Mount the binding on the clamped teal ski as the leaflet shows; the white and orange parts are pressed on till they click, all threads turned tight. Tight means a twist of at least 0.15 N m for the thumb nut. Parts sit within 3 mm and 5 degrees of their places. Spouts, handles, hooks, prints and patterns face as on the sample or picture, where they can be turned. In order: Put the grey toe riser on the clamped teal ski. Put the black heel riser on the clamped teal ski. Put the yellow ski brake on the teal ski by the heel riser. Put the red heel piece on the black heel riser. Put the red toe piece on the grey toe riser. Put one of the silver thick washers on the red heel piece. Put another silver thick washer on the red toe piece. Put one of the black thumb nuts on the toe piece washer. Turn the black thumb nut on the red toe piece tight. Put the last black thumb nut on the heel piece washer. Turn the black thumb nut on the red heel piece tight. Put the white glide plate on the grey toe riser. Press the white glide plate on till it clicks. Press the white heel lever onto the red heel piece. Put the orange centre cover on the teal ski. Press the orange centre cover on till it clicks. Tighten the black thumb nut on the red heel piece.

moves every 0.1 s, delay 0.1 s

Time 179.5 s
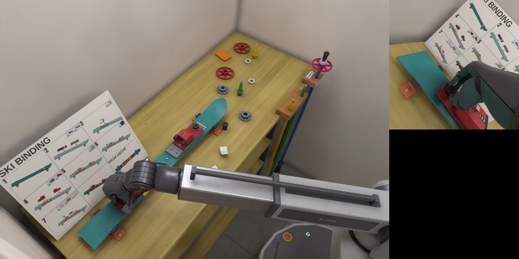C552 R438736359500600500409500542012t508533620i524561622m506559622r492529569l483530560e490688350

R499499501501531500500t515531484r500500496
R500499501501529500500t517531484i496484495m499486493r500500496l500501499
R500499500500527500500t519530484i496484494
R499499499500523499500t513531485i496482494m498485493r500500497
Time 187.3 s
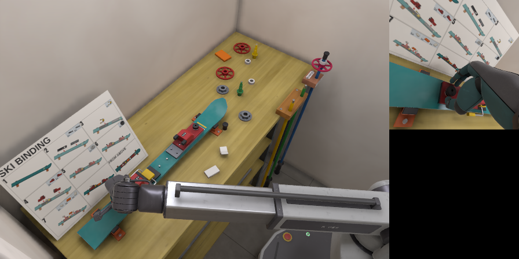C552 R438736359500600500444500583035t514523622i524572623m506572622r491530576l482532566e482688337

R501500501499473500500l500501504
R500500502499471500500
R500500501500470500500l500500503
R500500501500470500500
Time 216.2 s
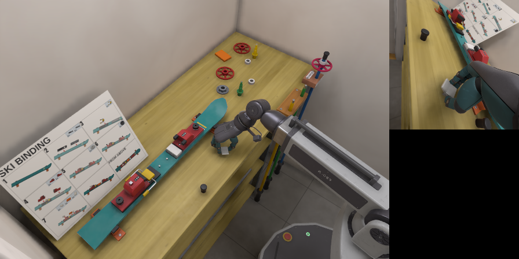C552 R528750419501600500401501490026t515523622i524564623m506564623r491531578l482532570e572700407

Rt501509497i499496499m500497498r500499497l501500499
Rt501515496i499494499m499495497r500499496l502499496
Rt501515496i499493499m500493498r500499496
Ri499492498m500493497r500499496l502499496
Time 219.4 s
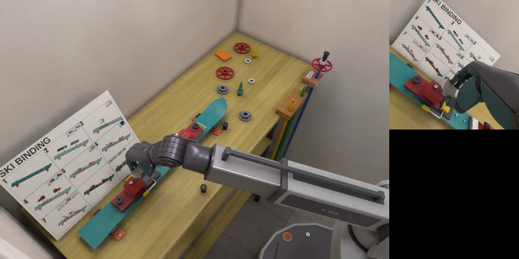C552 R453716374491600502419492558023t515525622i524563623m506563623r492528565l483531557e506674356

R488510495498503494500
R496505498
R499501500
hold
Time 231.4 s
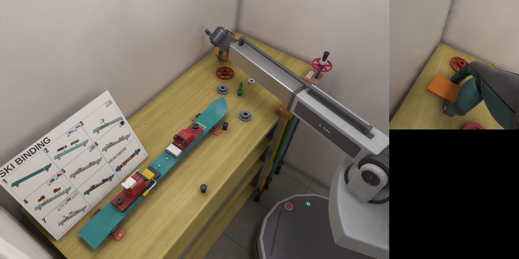C552 R540751562487598517578500562055t515511622i524580623m506583623r492531578l482532570e542703513

Rt500504500
Rt500503500i500495500m500494500
Rt500503500i500495500m500494500
Rt500498500i500499500m500494500
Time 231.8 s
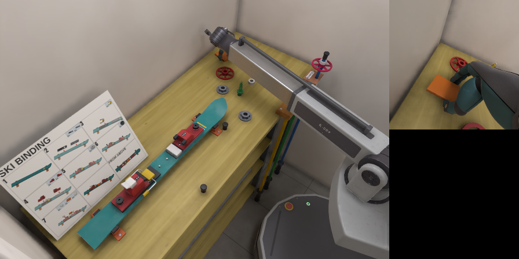C552 R540751562487598517578499562047t515515622i524575623m507578623r492531578l482532570e542703513

Ri500501500m500494500
Rm500494500
Rm500493499
Rm499493499
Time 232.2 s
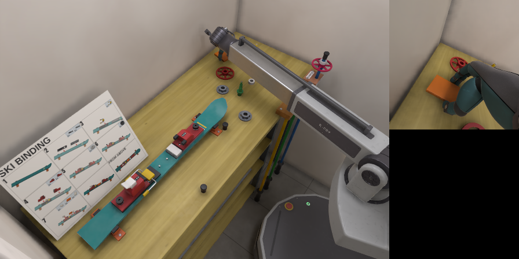C552 R540751562487598517578499562048t515512622i524576623m507574624r492531578l482532570e542703513

Rt500506500i500496500m499497499
Rt500512498i499493499m499495498r500499497l501500498
Rt501517497i499492499m500493498r500499496l502499496
Rm500492498r500499496
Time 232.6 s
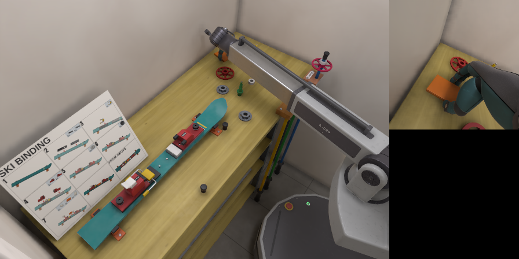C552 R540751562487598517578500562045t515514622i524574623m506574623r492531577l482532569e542703513

Ri499492499m500490498r500499496l502499496
Rr500499496l501499496
Rr500499496l501499496
Rr500499496l501499496
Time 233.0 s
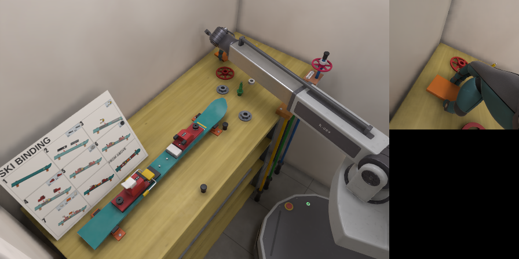C552 R540751562487598517578500562044t515515622i523574623m507574623r492530573l483530563e542703513

Rr500499496l501500497
Rt500514497r500499496
Rr500499496l500501498
R499500499
R498496499r500500496l500501498
R497489496500498500500
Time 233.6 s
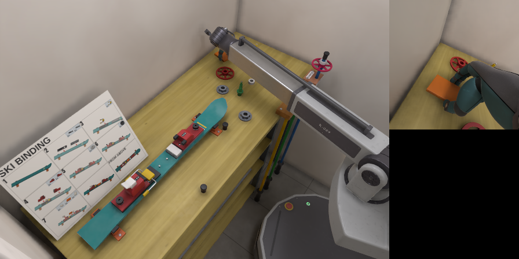C552 R540751562487598517578500562044t515515622i523574623m507574623r492528567l483531558e542703513

R496482491500497500500
R493476482502494502500
R490473473505491504500t500513498i501500500m499488496r500501498
R487473463508489505500t500509499i501504501m499489497
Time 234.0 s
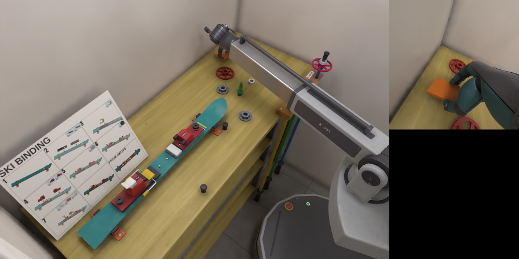C552 R537742556483597518574500568040t515516622i523567622m507575624r492528565l483531557e543694503

R484475457509487505500r500501498
R482477454510485505500i500502500m500490497
R482479453510485505500t499511498i500499499
R482482452509485505500i499496499
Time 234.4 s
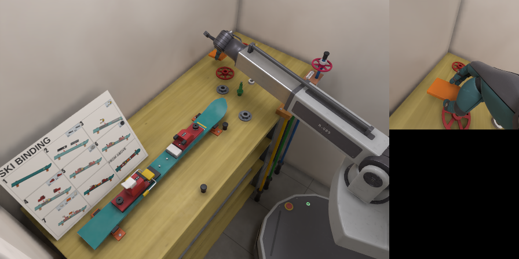C552 R530731538472592527559494581042t515516622i524571623m506574624r492529564l483531557e548690478

R481484452509485505500t499513498m500489497
R481485452509485505500
R481485452508484505500
R481486452508484505500i500500501
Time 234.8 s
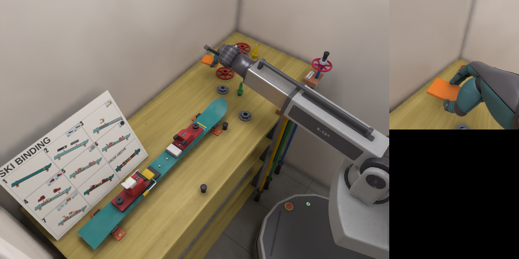C552 R521724517459585532540485591040t515516622i523567622m507575624r492529564l483531557e553689456

R481488451509485505500
R481489451509485505500
R481490452508484504500
R480491452507484504500
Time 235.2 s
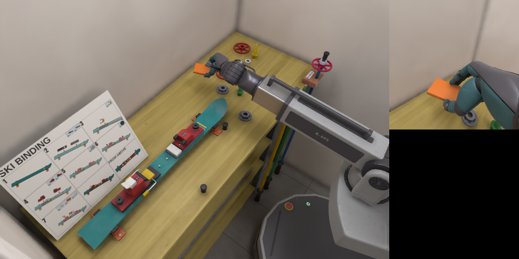C552 R513718498448579532522476595040t515516622i523567623m507575624r492529564l483531557e557690441

R480492452506485503500
R480492452505485501500
R479493452504484499500
R479494452502484497500
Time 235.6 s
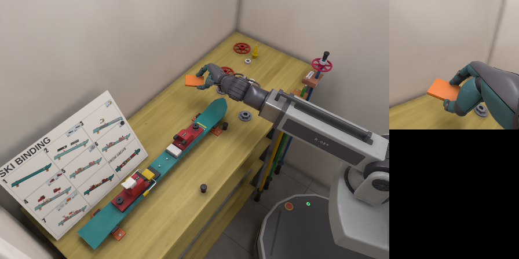C552 R504714476438574527501467594040t515516622i523567623m507575624r492529564l483531557e560691425

R479495452501484495500
R478496452500484493500
R477497452499484492500
R477500452498483491500
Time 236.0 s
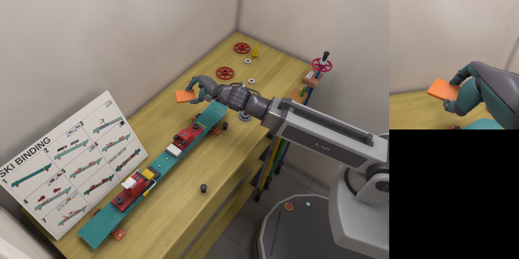C552 R494712451439579513474465590040t515516622i523567623m507575624r492529564l483531557e557687411

R477502452498483490500
R478505452499484490500
R478508452499484490500
R478513453498484489500
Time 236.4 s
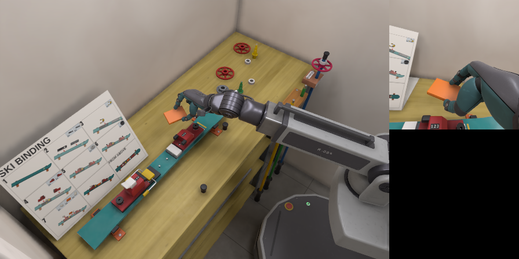C552 R486713432448586500452471583040t515516622i523567623m507575624r492529564l483531557e551684404

R478518456498484488500
R480526461498486488500
R482532466497488487500
R486535475497491486500
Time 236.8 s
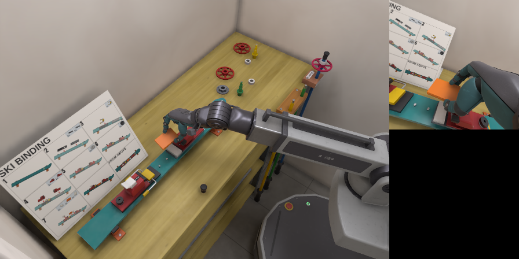C552 R477723410467594488429484569040t515516622i523567623m507575624r492529564l483531557e538686395

R490533483497493487500
R494526492498496490500
R497516497498498493500
R499508500t499511498i501501499
